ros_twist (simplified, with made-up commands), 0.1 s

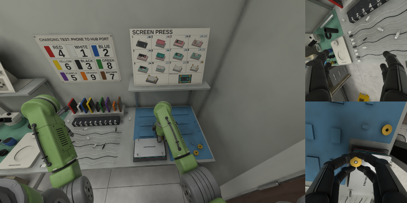R 484 -32 73, 0 0 -100, -97 -26 0, 2, tips 19 -10 146, 18 8 145, -18 9 145, -18 -9 145. L 417 505 223, 19 47 -86, -26 -82 -50, 126, tips 18 74 147, 18 -74 146, -18 -74 146, -18 74 147. Base. Camera 116 4 716, 74 3 -68, 4 -100 0

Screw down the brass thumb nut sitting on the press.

right_twist: {linear: {x: -0.001, y: -0.005, z: 0.001}, angular: {x: -0.01, y: 0.00, z: -2.18}}
right_gripper: {position: 0.000}
right_thumb: {thumb_x: 0.000, thumb_y: 0.000, thumb_z: 0.000}
right_index: {index_x: 0.000, index_y: 0.000, index_z: 0.000}
right_middle: {middle_x: 0.000, middle_y: 0.000, middle_z: 0.000}
right_ring: {ring_x: 0.000, ring_y: 0.014, ring_z: -0.004}
left_twist: {linear: {x: 0.000, y: 0.000, z: 0.000}, angular: {x: 0.00, y: 0.00, z: 0.00}}
left_gripper: {position: 0.126}
left_thumb: {thumb_x: 0.000, thumb_y: 0.000, thumb_z: 0.000}
left_index: {index_x: 0.000, index_y: 0.000, index_z: 0.000}
left_middle: {middle_x: 0.000, middle_y: 0.000, middle_z: 0.000}
left_ring: {ring_x: 0.000, ring_y: 0.000, ring_z: 0.000}
cmd_vel: {linear: {x: 0.000, y: 0.000}, angular: {z: 0.00}}
